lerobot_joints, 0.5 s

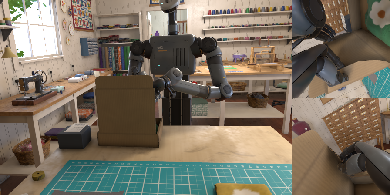R joints 14 12 -29 104 -48 -89 142, 612 -222 208, 88 -6 -47, -7 -100 0, 5, tips 18 51 121, 26 75 125, 6 71 125, -14 68 120. L joints 20 22 -47 115 -10 -44 -38, 586 -34 208, 94 9 -34, -10 100 0, 3, tips 17 -25 124, 23 -46 124, 6 -43 123, -13 -47 120. Torso joints 778. Base. Camera 1529 218 470, -93 -26 -24, -26 97 -4
{"right_j1.pos": 13.8, "right_j2.pos": 12.3, "right_j3.pos": -28.9, "right_j4.pos": 103.7, "right_j5.pos": -47.8, "right_j6.pos": -89.1, "right_j7.pos": 141.9, "right_grip.pos": 6, "right_thumb_x.pos": 18.3, "right_thumb_y.pos": 50.9, "right_thumb_z.pos": 120.6, "right_index_x.pos": 26.1, "right_index_y.pos": 74.9, "right_index_z.pos": 125.3, "right_middle_x.pos": 5.6, "right_middle_y.pos": 70.8, "right_middle_z.pos": 125.2, "right_ring_x.pos": -14.4, "right_ring_y.pos": 67.6, "right_ring_z.pos": 120.4, "left_j1.pos": 19.6, "left_j2.pos": 21.8, "left_j3.pos": -47.4, "left_j4.pos": 114.8, "left_j5.pos": -10.0, "left_j6.pos": -43.9, "left_j7.pos": -37.6, "left_grip.pos": 4, "left_thumb_x.pos": 17.1, "left_thumb_y.pos": -24.7, "left_thumb_z.pos": 124.1, "left_index_x.pos": 23.4, "left_index_y.pos": -46.4, "left_index_z.pos": 123.6, "left_middle_x.pos": 5.6, "left_middle_y.pos": -43.0, "left_middle_z.pos": 122.8, "left_ring_x.pos": -12.5, "left_ring_y.pos": -46.6, "left_ring_z.pos": 120.1, "t1.pos": 778.2, "forward.pos": 0.0, "left.pos": 0.0, "turn_left.pos": 0.0}

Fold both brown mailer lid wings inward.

{"right_j1.pos": 11.6, "right_j2.pos": 14.1, "right_j3.pos": -28.2, "right_j4.pos": 106.9, "right_j5.pos": -45.7, "right_j6.pos": -86.0, "right_j7.pos": 140.2, "right_grip.pos": 0, "right_thumb_x.pos": 18.1, "right_thumb_y.pos": 54.5, "right_thumb_z.pos": 119.0, "right_index_x.pos": 25.1, "right_index_y.pos": 58.9, "right_index_z.pos": 122.3, "right_middle_x.pos": 5.6, "right_middle_y.pos": 68.1, "right_middle_z.pos": 124.5, "right_ring_x.pos": -14.6, "right_ring_y.pos": 68.2, "right_ring_z.pos": 120.5, "left_j1.pos": 19.0, "left_j2.pos": 21.8, "left_j3.pos": -47.5, "left_j4.pos": 115.5, "left_j5.pos": -10.2, "left_j6.pos": -44.1, "left_j7.pos": -37.4, "left_grip.pos": 0, "left_thumb_x.pos": 19.9, "left_thumb_y.pos": -43.9, "left_thumb_z.pos": 119.6, "left_index_x.pos": 23.3, "left_index_y.pos": -42.0, "left_index_z.pos": 122.0, "left_middle_x.pos": 5.6, "left_middle_y.pos": -42.9, "left_middle_z.pos": 122.8, "left_ring_x.pos": -12.7, "left_ring_y.pos": -46.4, "left_ring_z.pos": 120.0, "t1.pos": 778.1, "forward.pos": 0.0, "left.pos": 0.0, "turn_left.pos": 0.0}
